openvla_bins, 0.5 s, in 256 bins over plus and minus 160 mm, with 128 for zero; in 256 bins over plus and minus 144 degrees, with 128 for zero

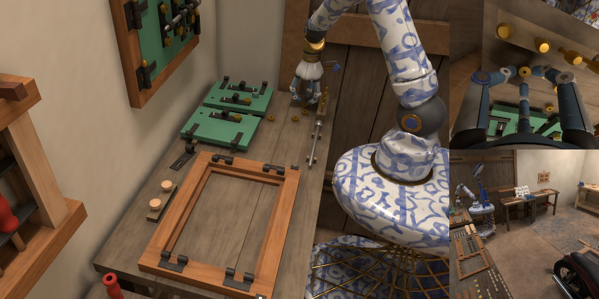R 288 -183 1346, 2 77 63, -47 57 -68, 31, tips 0 -23 147, 21 12 147, -20 12 147. Base. Camera 1557, -1 -77 -64

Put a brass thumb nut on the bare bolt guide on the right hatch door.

126 143 139 128 128 128 55 128 128 128 128 128 128 128 128 128 128 128 128
